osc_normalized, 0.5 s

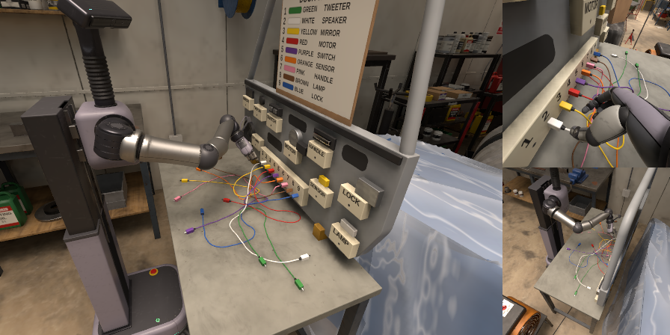R 608 -9 151, 60 17 -78, -5 -97 -25, 16, tips 12 20 104, 12 61 105, 6 38 58, -8 34 53. Base. Camera 177 -981 673, 34 81 -48, 93 -38 3

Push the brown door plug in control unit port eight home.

[-0.055, -0.667, 0.016, -0.184, -0.045, 0.032, 0.59, 0.006, -0.005, -0.001, 0.000, 0.000, 0.000, 0.000, -0.004, 0.013, 0.000, 0.001, 0.006, 0.000, 0.000, 0.000]
